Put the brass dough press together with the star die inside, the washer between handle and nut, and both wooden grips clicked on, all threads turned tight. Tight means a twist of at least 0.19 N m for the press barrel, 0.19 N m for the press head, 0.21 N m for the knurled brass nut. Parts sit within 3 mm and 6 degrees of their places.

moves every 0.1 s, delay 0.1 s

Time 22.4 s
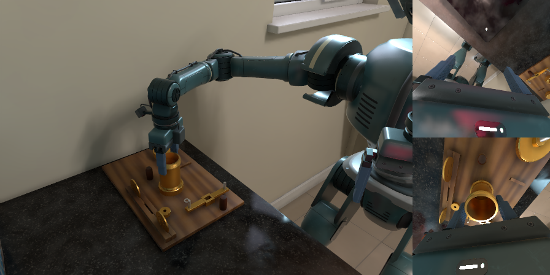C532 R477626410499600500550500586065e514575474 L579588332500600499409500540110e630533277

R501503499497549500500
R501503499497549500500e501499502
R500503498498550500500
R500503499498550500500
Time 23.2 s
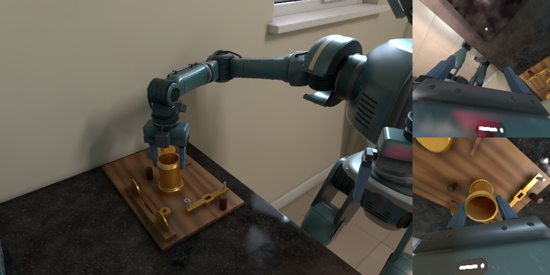C532 R477626409500600499597500478065e514576474 L579588332500600499409500540110e630533277

R500499500499500501500
R500499500500496501500
R500500500500482501500
R500500500501467500500e500496501
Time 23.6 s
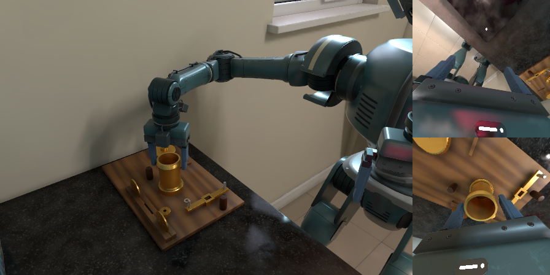C532 R477625409499600498599501489076e515575475 L579588332500600499409500540110e630533277

R499500500501456500500
R499500500501450501500
R500500500501447501500
R500500500501447500500
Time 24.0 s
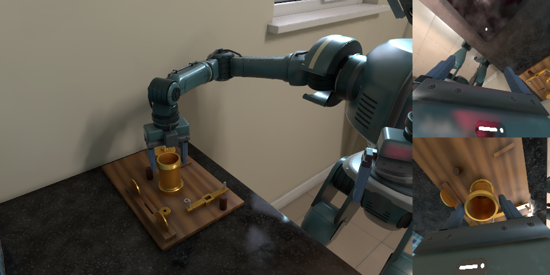C532 R477625409499600499582502557076e515575475 L579588332500600499409500540110e630533277

R500500500501447500500
R500500500501447501500
R501500500501447501500
R500500500501447500500e500496501
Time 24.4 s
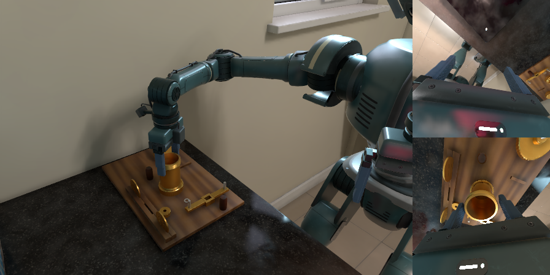C532 R477625409499600499526502597076e515575475 L579588332500600499409500540110e630533277

R500500500501447500500
R500500500501447501500
R500500500501447501500
R500500500501447501500
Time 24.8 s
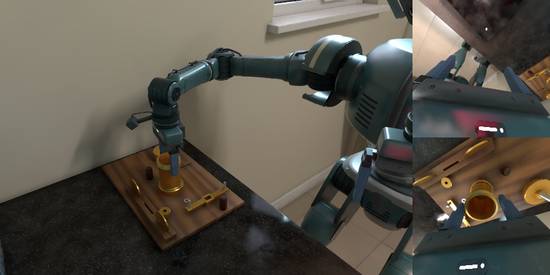C532 R477625409499600498448501586076e514574475 L579588332500600499409500540110e630533277

R500500500501447501500
R500500500501447501500
R500500500501447501500
R500501500502447500500
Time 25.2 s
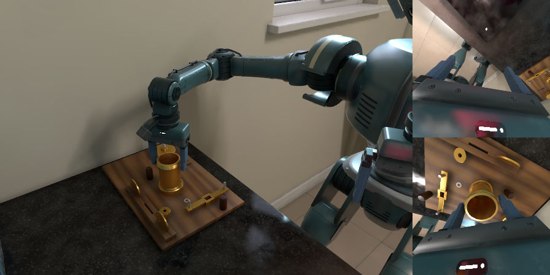C532 R477625409499600498401499512076e515574475 L579588332500600499409500540110e630533277

R500500500502447500500e499497499
R500500500501447501500
R500500500500447501500
R500500500501447501500
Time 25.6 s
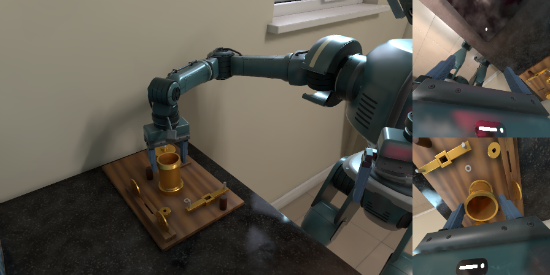C532 R477625409499600498422499437076e514573475 L579588332500600499409500540110e630533277

R500500500501447501500
R500500500501447501500
R500500500501448500500
R500500500501447500500e499497499
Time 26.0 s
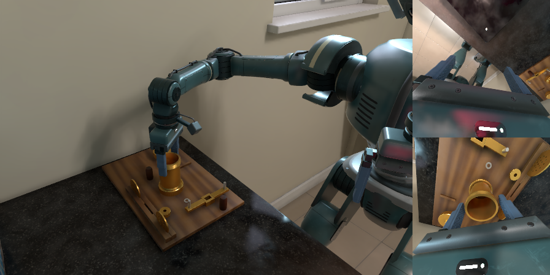C532 R477625409500600499491499400076e514574475 L579588332500600499409500540110e630533277

R500500500501447501500
R500499500501448501500
R500500500501453501500
R499500500501460500500
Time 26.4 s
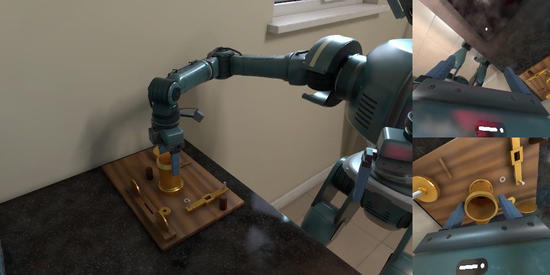C532 R477625409499600499563500422076e514573475 L579588332500600499409500540110e630533277

R500500500500476500500
hold
hold
hold
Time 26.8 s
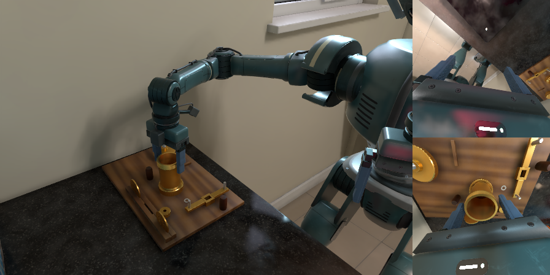C532 R477625409499600498578499437076e514573475 L579588332500600499409500540110e630533277

R499500500500499500460
R499500500500498500460
R500500499500500500460
R500500499500504500490
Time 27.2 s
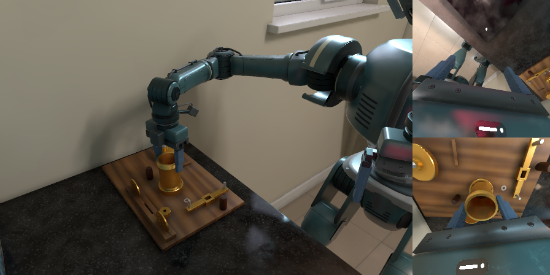C532 R477625409499600498578499438065e514573475 L579588332500600499409500540110e630533277

R500501499500518500490
R500501500500533500490
R500502500499544499500e500499500
R500503500499551499500
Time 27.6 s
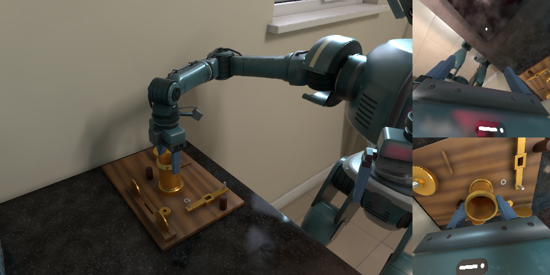C532 R477625409499600499544500410064e514573475 L579588332500600499409500540110e630533277

R500504500498553499500
R500505500498553499500
R500505500498553499500
R500505499498553499500e501499502
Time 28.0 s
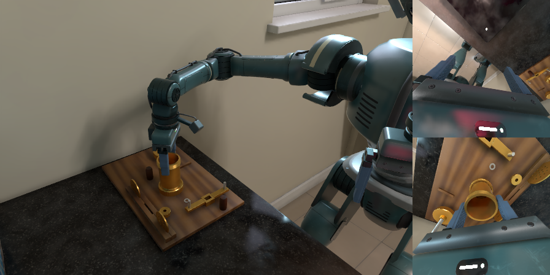C532 R477626409499600500476500403064e514574474 L579588332500600499409500540110e630533277

R500505500497553500500
R500504500497554500500
R500504500498553500500
R500505500498553500500
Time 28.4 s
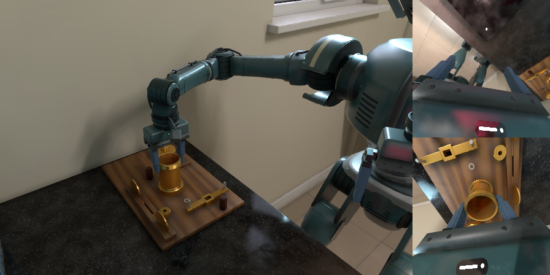C532 R477626409500600499413500450064e514574474 L579588332500600499409500540110e630533277

R500504500498553501500
R500504500499553501500
R500504500499554500500e501499502
R500504500499553500500e500497501
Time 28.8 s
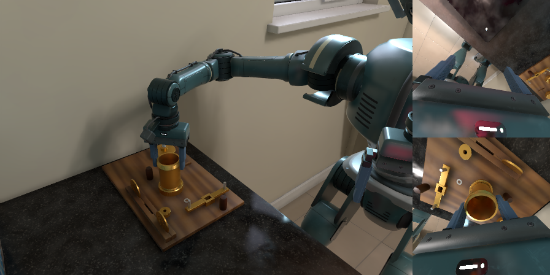C532 R477626409500600499407500538064e514574475 L579588332500600499409500540110e630533277

R500504500499553500500
R500504500499553499500
R500504500499553499500
R500504500498554499500
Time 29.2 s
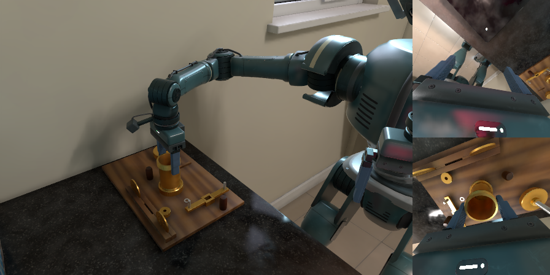C532 R477626409499600500463500593064e514574474 L579588332500600499409500540110e630533277

R500504500498554499500
R500504500497553499500
R500504500497553499500
R500504499497553499500e501498502
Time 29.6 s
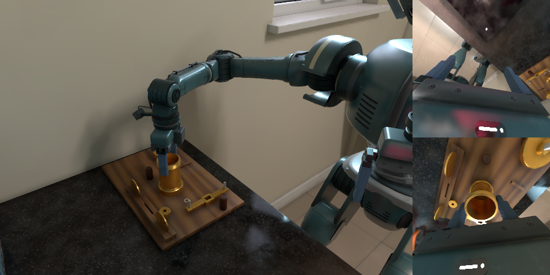C532 R477626409499600500541500591064e514575474 L579588332500600499409500540110e630533277

R500504499498553500500
R500504499498554500500
R500504499497553501500
R500504500498552501500
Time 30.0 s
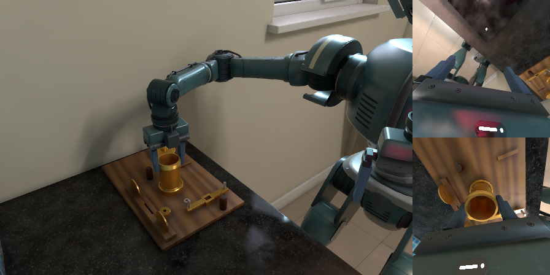C532 R477626409500600500594500533064e514575474 L579588332500600499409500540110e630533277

R499504500498548501500
R499504500499540501500
R500502500499523501500
R500500500500508501512
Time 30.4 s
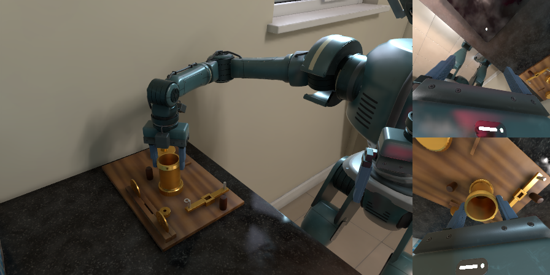C532 R477626409500600499597500477064e514576474 L579588332500600499409500540110e630533277

R500499500500500501500
R500499500500495501500
R500499500500482501500
R499500500500467501500e500496501
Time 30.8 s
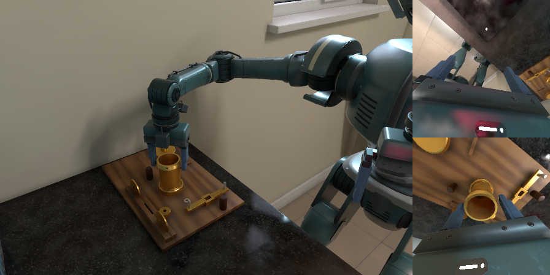C532 R477626409499600499599501489076e514576475 L579588332500600499409500540110e630533277

R499501501501456500500
R500500501501450500500
R501500500501447501500
R500500500501447501500
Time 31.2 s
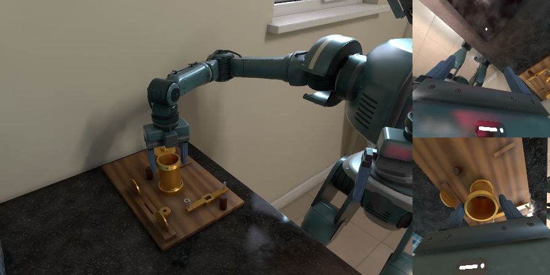C532 R477626409499600499582501557076e515575475 L579588332500600499409500540110e630533277

R500500500501447501500
R500500500501447500500
R500500500501447500500e500496501
R500500499501447501500
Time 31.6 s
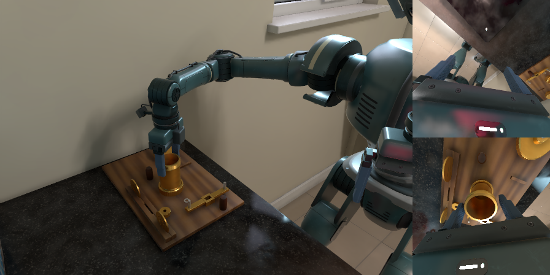C532 R477626409500600499526501597076e515575475 L579588332500600499409500540110e630533277

R500500500501447501500
R500501500501447500500
R500500500501447500500
R500500500501447501500
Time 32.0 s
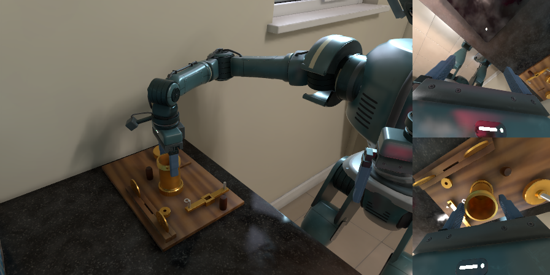C532 R477626409500600498449501586076e514574475 L579588332500600499409500540110e630533277

R500500500501447501500
R500500500501447501500
R500500500501447501500e500496501
R500500500501447501500
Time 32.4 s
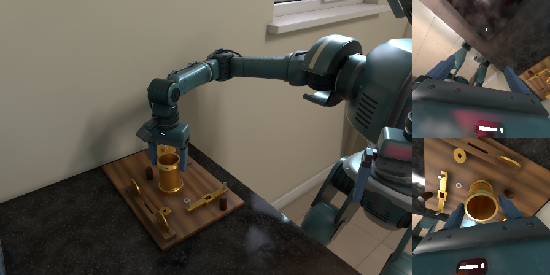C532 R477626409499600498403500523076e514575475 L579588332500600499409500540110e630533277

R500500500501447501500
R500500500501447501500
R500500500501447501500
R500500500501447501500
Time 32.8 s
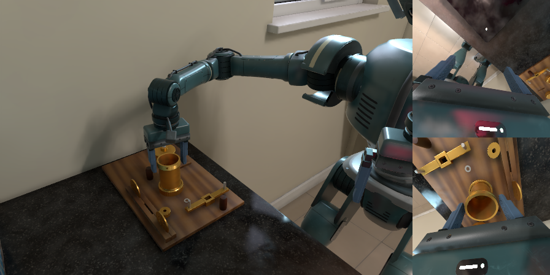C532 R477626409499600498422498437076e514574475 L579588332500600499409500540110e630533277

R500500500501447501500
R500500500501447501500
R500500500502447501500e499497499
R500500500502447500500
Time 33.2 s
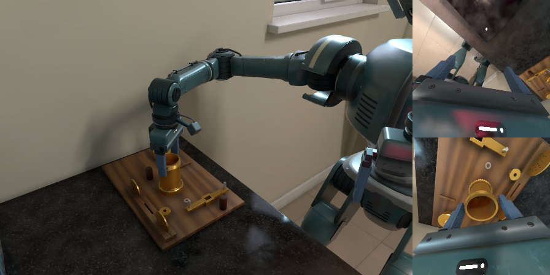C532 R477626409499600499491499400076e514573475 L579588332500600499409500540110e630533277

R500500500501447500500
R500500500500448501500
R500500500500453501500
R500500500501460500500
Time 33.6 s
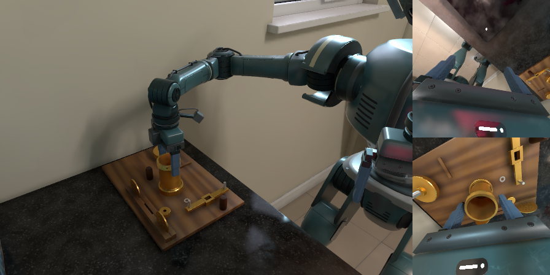C532 R477626409499600498556499417076e514573475 L579588332500600499409500540110e630533277

R500500500501476500500
hold
hold
hold
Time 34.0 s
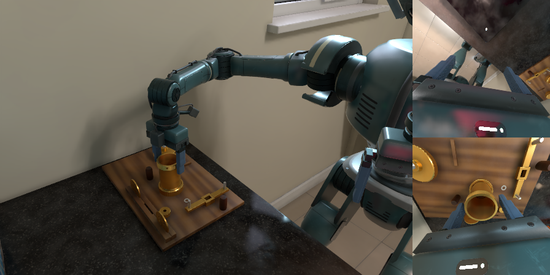C532 R477626409499600499578500437076e514573475 L579588332500600499409500540110e630533277

R499500500
R499500499500500500460
R499500499500499500460
R500500500500498500460
R500500500500499500460
